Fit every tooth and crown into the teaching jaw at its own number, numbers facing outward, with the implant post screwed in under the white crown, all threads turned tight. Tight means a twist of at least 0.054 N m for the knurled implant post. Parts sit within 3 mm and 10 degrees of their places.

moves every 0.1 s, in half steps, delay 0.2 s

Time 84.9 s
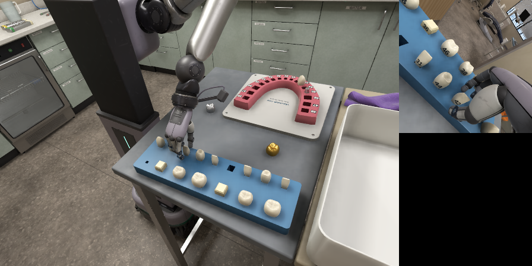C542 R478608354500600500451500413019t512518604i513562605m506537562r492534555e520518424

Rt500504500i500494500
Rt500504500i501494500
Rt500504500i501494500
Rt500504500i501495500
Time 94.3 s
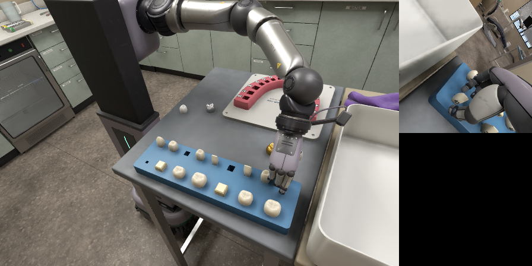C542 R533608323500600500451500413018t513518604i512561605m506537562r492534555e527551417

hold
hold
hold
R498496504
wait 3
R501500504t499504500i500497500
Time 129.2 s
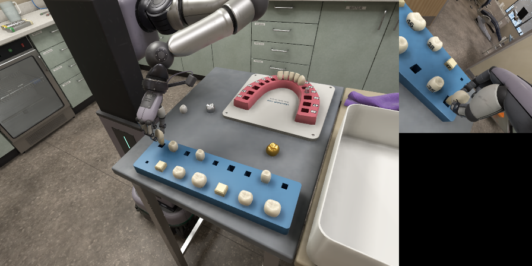C542 R461600365500600500451500413008t513524604i513553605m506537558r492534551e531545426

R618458532500486500500m500500498r500500498
R626474536500482500500
R629488541500478500500m500501498r500501498
R630494546500474500500
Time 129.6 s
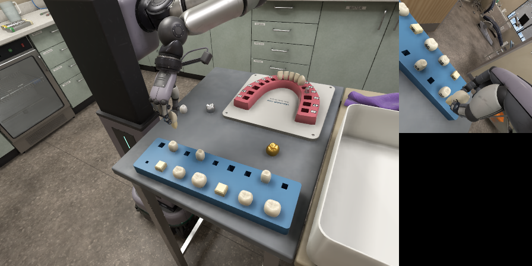C542 R474589368500600500455500411008t513524604i513553605m506537555r492534549e535540441

R629498551500470500500
R626498558500466500500
R622500566502462499500t500511497r500501499
R617498572502460499500
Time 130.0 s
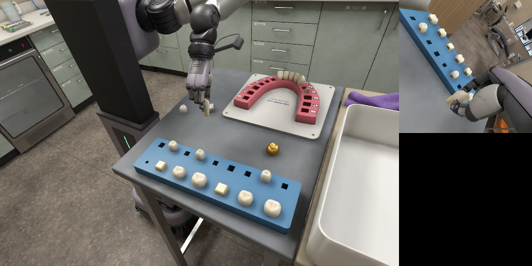C542 R496588375500600500468500405009t513524604i513553605m506538553r492535547e536537463

R612498580502462499500
R607498586500464500500
R603498594500466500500e445512602
R597498600500468500500e440520598
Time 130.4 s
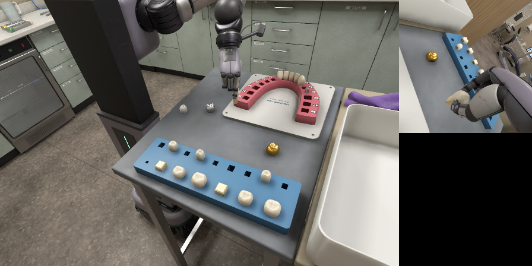C542 R516588386500600500490500401009t512524604i513553605m506538553r492536546e530535482

R591500605502472499500e436526594
R586500608502476499500e434528583
R578502611502482499500e431530575
R575504611500486500500e432536567
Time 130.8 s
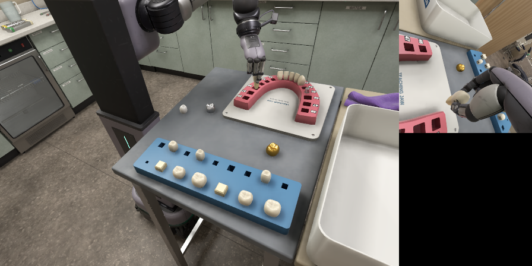C542 R533588402500600500509500400009t512524604i513553605m506538553r492536546e520538499

R566510605500490500500e441536551
R557518592500492500500e452536539
R538534564
R521548537
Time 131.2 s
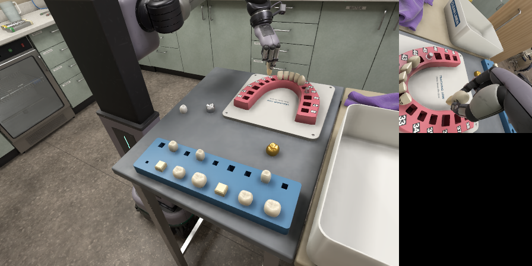C542 R547588421500600500518500402009t512524604i513553605m506538553r492536546e509544511

R508546514
R501536504
R498520501
R497508500
